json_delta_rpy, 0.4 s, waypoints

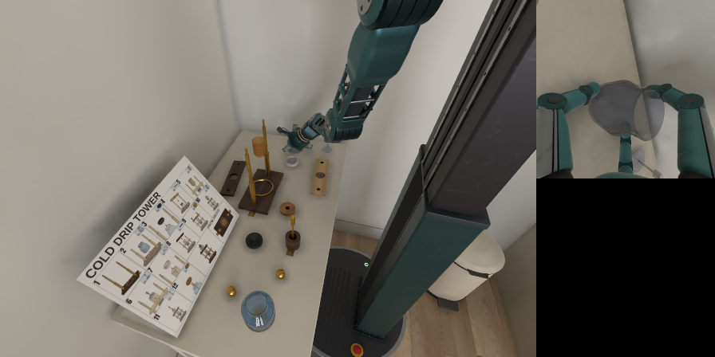R 362 -418 764, 33 -66 -67, -63 -69 37, 77, tips 0 -50 152, 36 21 152, -42 24 152. Base. Camera 94 513 1474, 30 -65 -70, -93 -36 -7

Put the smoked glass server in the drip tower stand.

{"arm": {"position": {"x": -18.0, "y": 33.0, "z": 39.4}, "rotation": {"roll": -0.2, "pitch": 0.5, "yaw": 7.4}, "grip": 0.42, "thumb": {"thumb_x": 0.0, "thumb_y": 13.6, "thumb_z": -1.9}, "index": {"index_x": -9.0, "index_y": -4.8, "index_z": -1.9}, "middle": {"middle_x": 15.0, "middle_y": -12.0, "middle_z": -3.0}}, "base": {"forward": -0.1, "left": 0.0, "turn_left": 0.0}}
